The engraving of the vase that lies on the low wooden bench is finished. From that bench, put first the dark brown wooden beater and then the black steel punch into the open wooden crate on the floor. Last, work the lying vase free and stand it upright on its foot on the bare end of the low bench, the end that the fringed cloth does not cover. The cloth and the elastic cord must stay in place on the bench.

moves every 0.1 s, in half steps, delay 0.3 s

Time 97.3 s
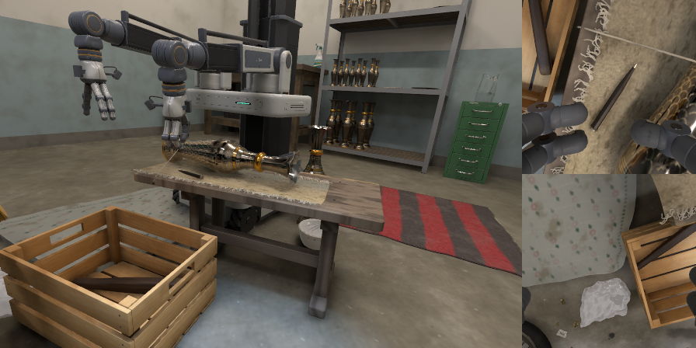C517 R376516459500600500580500440126t500425646i512574647m488574647e386457482 L445535442502598521508479598030t500524629i512477631m488477631e455473452

L521564515
L518570517
L515568516
L510554512
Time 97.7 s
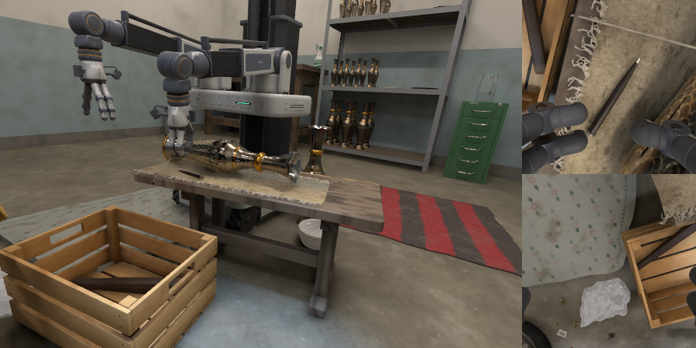C517 R376516459500600500580500440126t500425646i512574647m488574647e386457482 L448543444502598521509479597030t500524629i512477631m488477631e457478453

L506538510
L503526508
L503522508
L500512504
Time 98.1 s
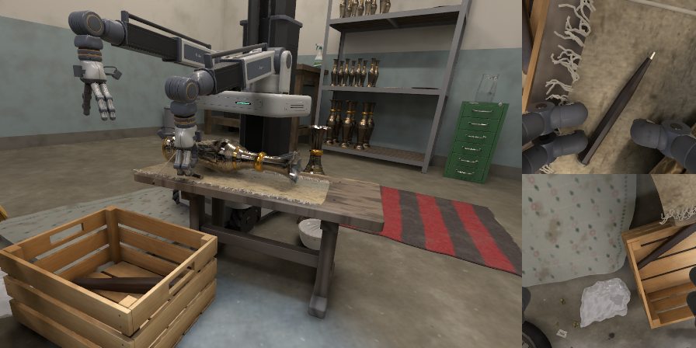C517 R376516459500600500580500440126t500425646i512574647m488574647e386457482 L451556447502598521509479597030t500524629i512477631m488477631e460490456

hold
Li500498502m500498502
hold
Li500497503m500497503
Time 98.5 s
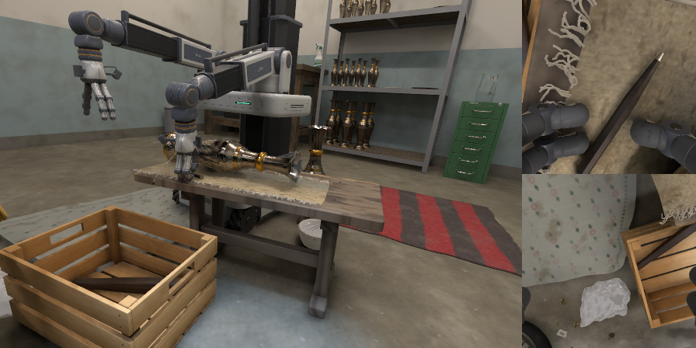C517 R376516459500600500580500440126t500425646i512574647m488574647e386457482 L451559447502598521508479597029t500524629i512478629m488478629e460493456

L502504506t500501500
L502500506t500496500i500502502m500501502
Lt500495500i500503501m500503501
Lt500495500i500504501m500504501
Lt500496500i500504500m500504500
L500500504i500504501m500504501
Lt500498500i500504501m500504501
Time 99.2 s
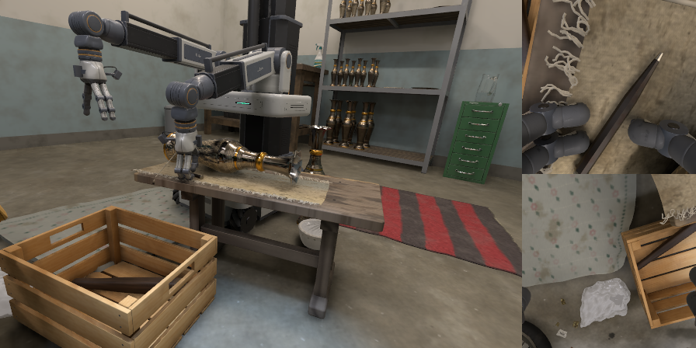C517 R376516459500600500580500440126t500425646i512574647m488574647e386457482 L451559448502598521508479597025t500521629i512479630m488479630e460493457

Lt500497500i500504501m500504501
Lt500497500i500505500m500504500
Lt500497500i500505500m500505500
Lt500496500i500505500m500505500
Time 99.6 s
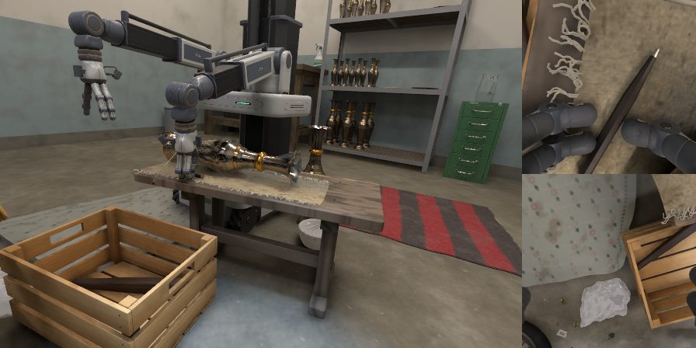C517 R376516459500600500580500440126t500425646i512574647m488574647e386457482 L451559448502598521508479597016t500517630i512484630m488484630e460493457

Lt500496500i500505500m500505500
Lt500502500i500505500m500499500
Li500505500
Lt500499499i500500499m500501500
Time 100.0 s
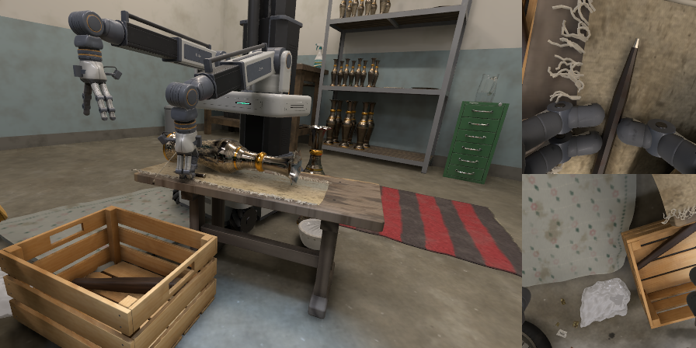C517 R376516459500600500580500440126t500425646i512574647m488574647e386457482 L451559448502598521508479597008t500514630i512489630m488488630e460493457

Lt500496498i500501498m500503499
Lt500495498
Li500502499m500503499
L501490502
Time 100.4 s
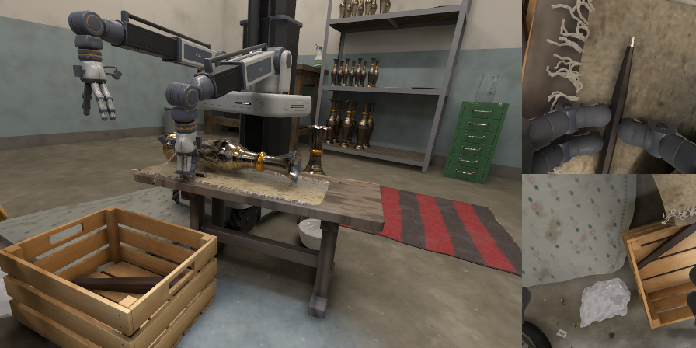C517 R376516459500600500580500440126t500425646i512574647m488574647e386457482 L451559448502598521509479597007t500515630i512493631m488489630e460493457

L502484499
L501476497
L500472496
L498460494
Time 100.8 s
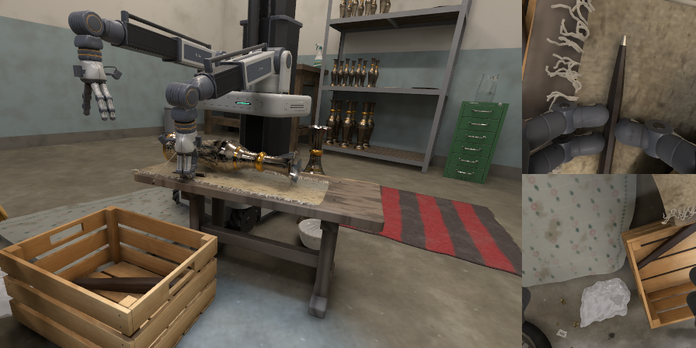C517 R376516459500600500580500440126t500425646i512574647m488574647e386457482 L451559448502598521509479597005t500513629i512491631m488490630e460493457

L499448491t500498499i500502499
L498444489
L499454491
L500472496t500497498
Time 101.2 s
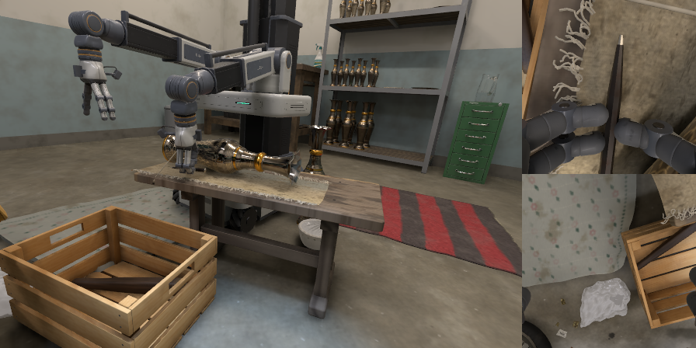C517 R376516459500600500580500440126t500425646i512574647m488574647e386457482 L451554447502598521509479597005t500513629i512491631m488490630e460488456

Li500503498
hold
hold
L498490494497494499500
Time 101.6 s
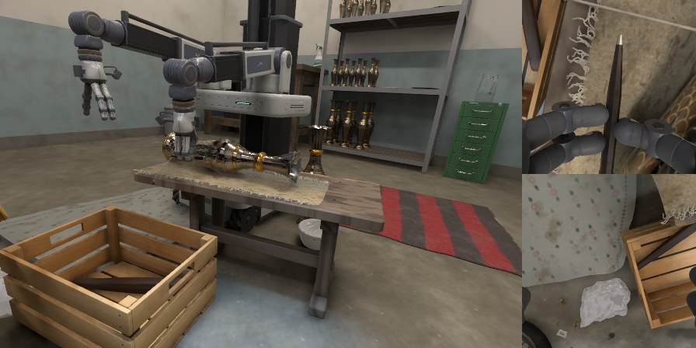C517 R376516459500600500580500440126t500425646i512574647m488574647e386457482 L451545445502598521509479597005t500513629i512491631m488490630e460481455

L494482487494488499500
L483478473492480498500
L470482457489476498500
L455496441485474498500
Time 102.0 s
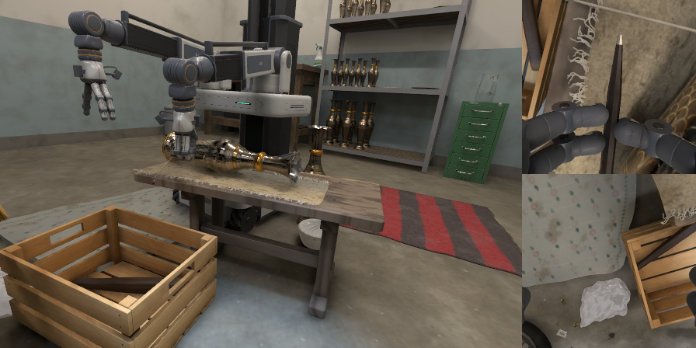C517 R376516459500600500580500440126t500425646i512574647m488574647e386457482 L451544445502598520507480598005t500513629i512491631m488490630e460480455

L444514431482474497500
L440534432480474498500
L443550437479474501500
L450564447479474504500
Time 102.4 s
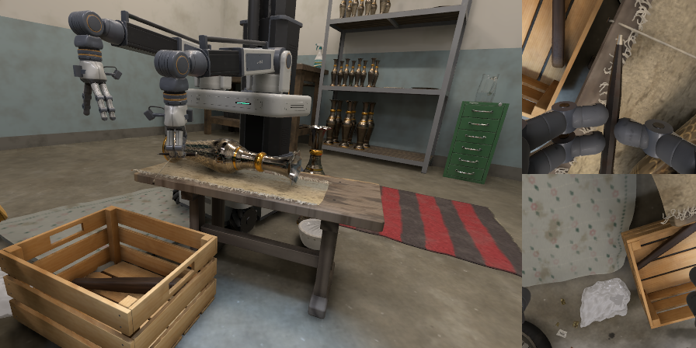C517 R376516459500600500580500440126t500425646i512574647m488574647e386457482 L445542436501599513491487599005t500513629i512491631m488490630e455478450

L456576457477474505500
L462584467478474507500
L469590474481476507500
L475594480485480507500
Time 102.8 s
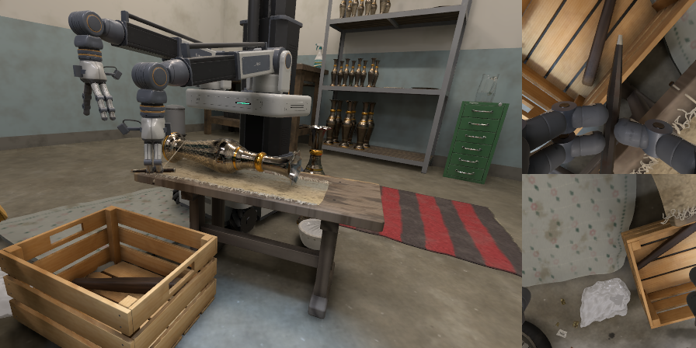C517 R376516459500600500580500440126t500425646i512574647m488574647e386457482 L434550423500600501474499597005t500513629i512491631m488490630e445486444

L483598485490484506500
L491600489493486504500
L494600494495488503500
L496598498496490505500
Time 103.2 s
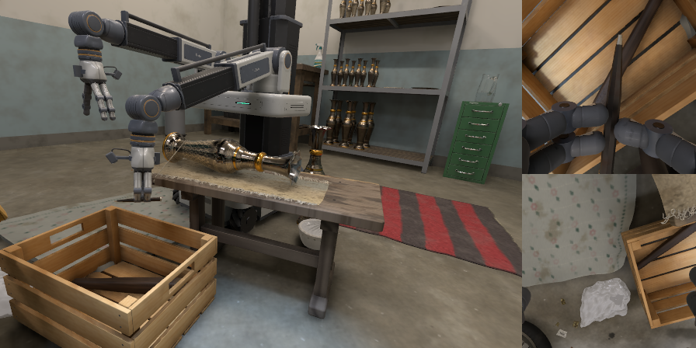C517 R376516459500600500580500440126t500425646i512574647m488574647e386457482 L426571415497599486456512589005t500513629i512491631m488490630e440503444

L500592500496490505500
L501574502
L502554503498496501500
L502536503498496501500
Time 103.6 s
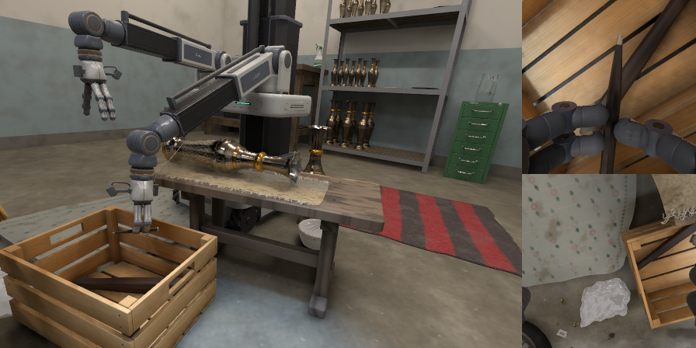C517 R376516459500600500580500440126t500425646i512574647m488574647e386457482 L424593413496598482448513584005t500513629i512491631m488490630e439523444

L502526503t500498499i500502500
L501512502t500499500i500501500m500501500
Lt500501500i500499500m500499500
Lt500502500i500498500m500497500
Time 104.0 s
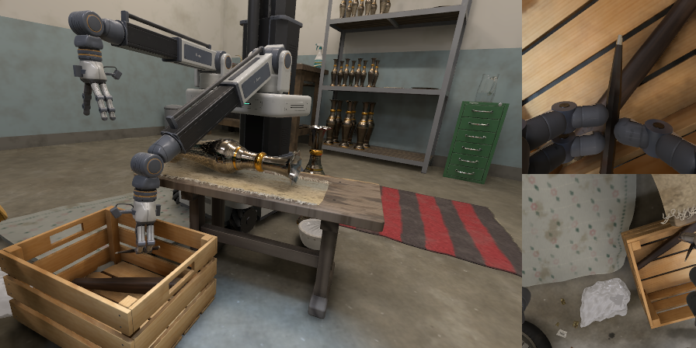C517 R376516459500600500580500440126t500425646i512574647m488574647e386457482 L424607413495598480444514582005t500513629i512491631m488490630e439535444

Lt500504500i500496500m500496500
Lt500508500i500489500m500491500
hold
hold
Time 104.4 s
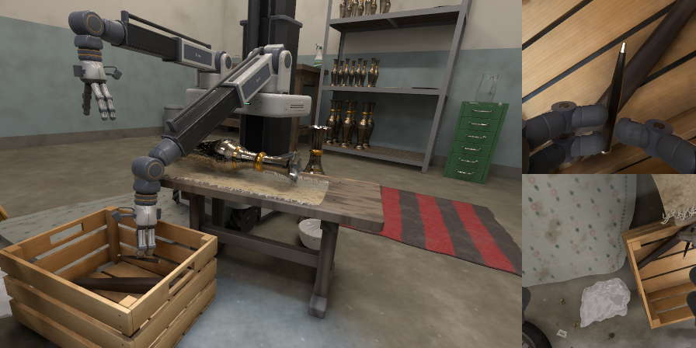C517 R376516459500600500580500440126t500425646i512574647m488574647e386457482 L424609413495598480444514582005t500513630i512491631m488490630e439536444

hold
hold
hold
hold
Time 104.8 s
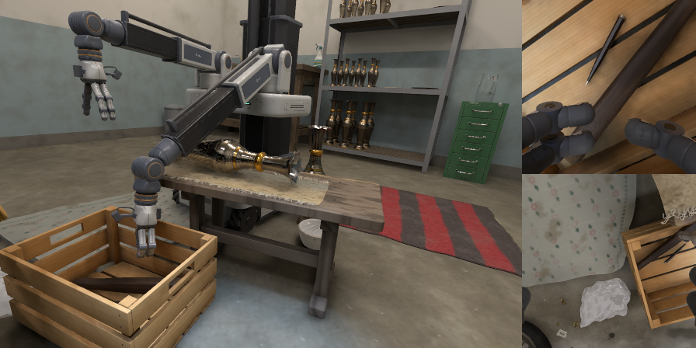C517 R376516459500600500580500440126t500425646i512574647m488574647e386457482 L424609413495598480444514582021t500520630i512482631m488482630e439536444

hold
hold
R501492502 L500492500
R501480502e500482500 L500480500e500482500
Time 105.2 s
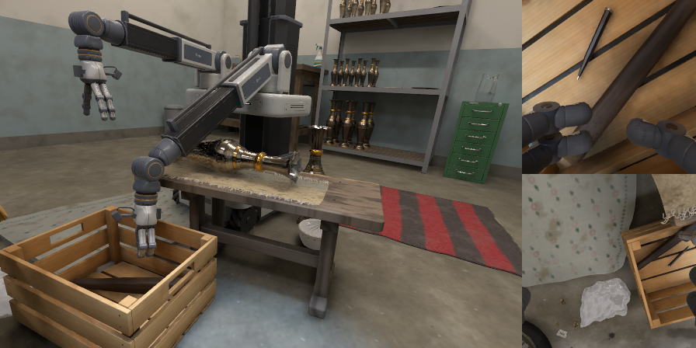C517 R376516459500600500580500440126t500425646i512574647m488574647e386457482 L424609413495598480444514582024t500521630i512480631m488481630e439536444

R501462502e500466500 L500462500e500466500
R500450500e500454500 L500450500e501454502
R500448500e500452500 L501448502e501452502
R500450500e500454500 L500450500e500454500
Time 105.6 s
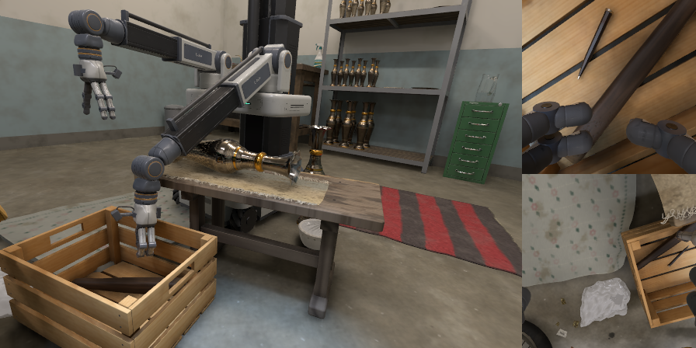C517 R376515459500600500580500440126t500425646i512574647m488574647e386455482 L424607413495598480444514582024t500521630i512480631m488481630e439535444

R501464502e500466500 L500464500e500466500
R501482502 L500482500
hold
hold
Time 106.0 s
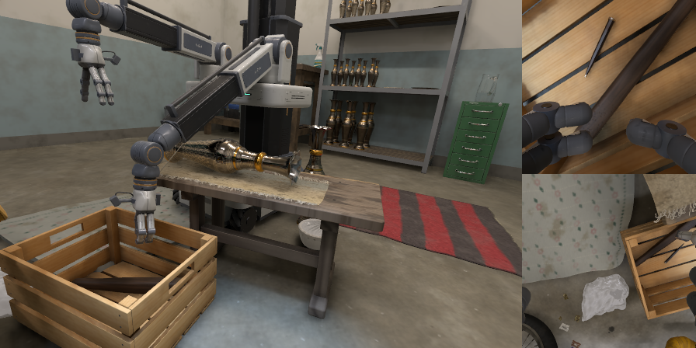C517 R376505459500600500580500440126t500425646i512574647m488574647e386445482 L424597413495598480444514582024t500521630i512480631m488481630e439525444

hold
hold
L504476500502508499500
L512454497505518497500
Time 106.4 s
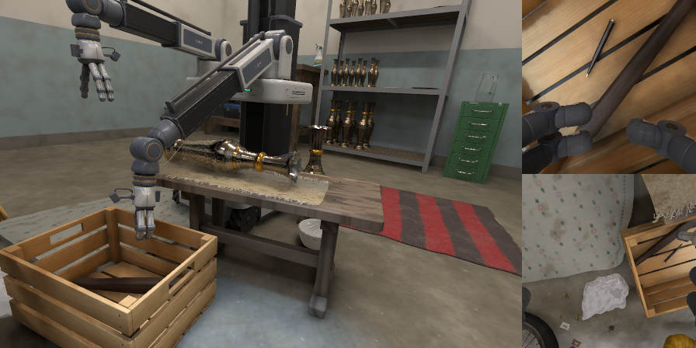C517 R376503459500600500580500440126t500425646i512574647m488574647e386443482 L424595413495598480444514582024t500521630i512480631m488481630e439523444

L526430493508528495500
L540418489513536494500
L551406487517542496500
L557404490519548500500
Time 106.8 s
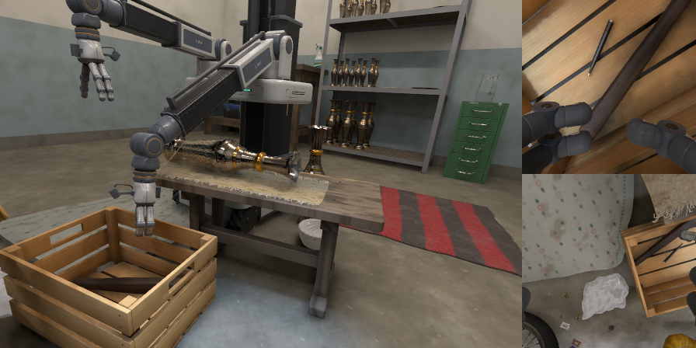C517 R376503459500600500580500440126t500425646i512574647m488574647e386443482 L425591413495598482449513585024t500521630i512480631m488481630e440519443

L564406500520552506500
L569412508520554509500
L576420516516546511500
L581426519513538513500
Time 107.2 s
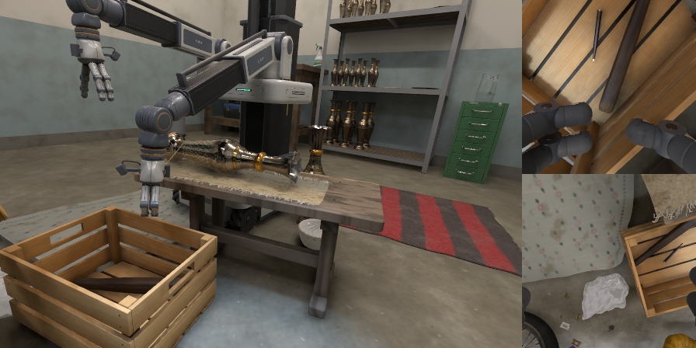C517 R376503459500600500580500440126t500425646i512574647m488574647e386443482 L436573411494600495476504597024t500521630i512480631m488481630e449502436

L588432522510528512500
L590434523508522512500
L592438525505516511500
L591438527505512511500
